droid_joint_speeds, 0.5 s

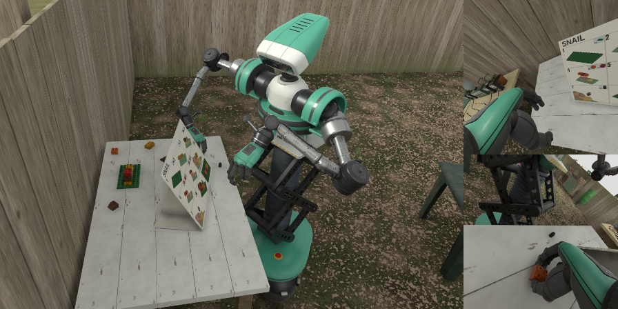R joints 37 95 -67 114 123 -54 -106, 276 -336 19, 1 0 -100, -20 98 -1, 26, tips 15 25 124, 24 66 125, 7 67 125, -10 40 63, -21 39 57. L joints 56 56 -35 131 52 -98 53, 462 192 264, 0 0 -100, -100 0 0, 53, tips 15 -13 124, 24 -81 126, 6 -81 125, -10 -40 66, -21 -39 60. Torso joints 232. Base. Camera 1129 893 1001, -55 -63 -55, -77 63 5

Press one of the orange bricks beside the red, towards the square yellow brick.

[0.09, 0.11, 0.10, 0.00, 0.15, 0.02, 0.27, 0.89, 0.000, 0.002, 0.001, 0.000, -0.003, 0.000, 0.000, -0.003, 0.000, 0.000, 0.000, -0.009, 0.000, 0.002, -0.005, 0.00, 0.00, 0.00, 0.00, 0.00, 0.00, 0.00, 0.45, 0.000, 0.000, 0.000, 0.000, 0.000, 0.000, 0.000, 0.000, 0.000, 0.000, 0.000, 0.000, 0.000, 0.000, 0.000, 0.000, 0.000, 0.000, 0.000]
